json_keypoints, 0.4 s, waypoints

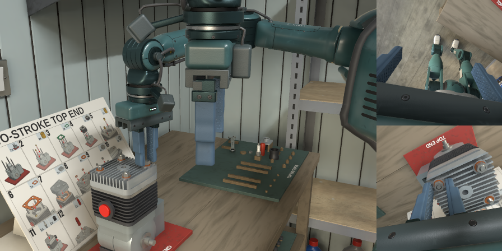R 518 -81 220, 1 0 -100, 55 84 0, 21. L 357 178 359, 0 0 -100, 0 -100 0, 110. Base. Camera 307 642 516, 16 -94 -29, -99 -17 0
{"right": {"points": [516.5, -81.3, 339.8, 506.4, -98.5, 219.7, 529.0, -64.3, 219.9]}, "left": {"points": [356.8, 178.5, 479.2, 356.9, 113.5, 359.3, 356.7, 243.5, 359.2]}, "base": [0.0, 0.0, 0.000]}

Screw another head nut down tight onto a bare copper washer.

{"right": {"points": [516.5, -82.1, 339.1, 519.1, -91.4, 219.1, 516.0, -71.6, 219.2]}, "left": {"points": [356.8, 178.6, 478.9, 356.9, 113.5, 358.9, 356.7, 243.5, 358.9]}, "base": [-0.1, 0.0, 0.000]}
